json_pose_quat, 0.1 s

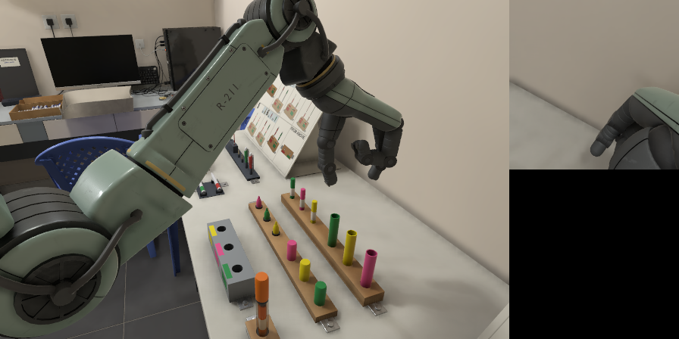R 560 439 213, 4 1 -100, 98 21 4, 35, tips 20 18 149, 20 90 150, 8 53 90, -14 48 80. Camera 435 -18 450, -7 89 -45, 100 7 -2
{"arm": {"position": [0.560, 0.439, 0.213], "rotation": [0.012, 0.628, 0.778, 0.015], "gripper": 0.035, "thumb": [0.020, 0.018, 0.149], "index": [0.020, 0.090, 0.150], "middle": [0.008, 0.053, 0.090], "ring": [-0.014, 0.048, 0.080]}}

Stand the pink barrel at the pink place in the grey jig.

{"arm": {"position": [0.571, 0.427, 0.188], "rotation": [0.012, 0.610, 0.792, 0.022], "gripper": 0.023, "thumb": [0.020, 0.028, 0.149], "index": [0.020, 0.085, 0.150]}}
